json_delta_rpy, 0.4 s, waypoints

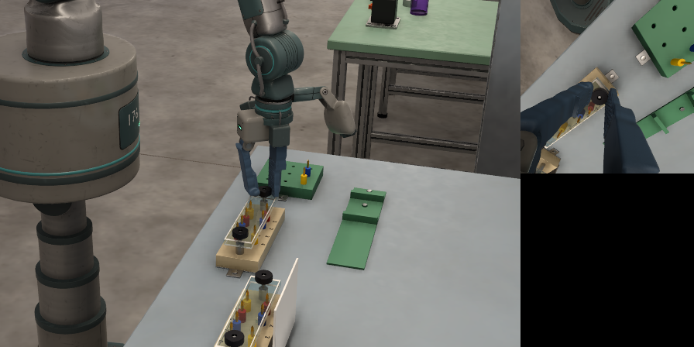R 479 -244 66, 0 0 -100, 90 44 1, 24. Camera 601 -1638 752, -9 90 -43, 99 11 3

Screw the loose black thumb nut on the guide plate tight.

{"arm": {"position": {"x": -0.3, "y": -8.7, "z": -0.5}, "rotation": {"roll": -0.1, "pitch": 0.0, "yaw": -41.6}, "grip": 0.00}}
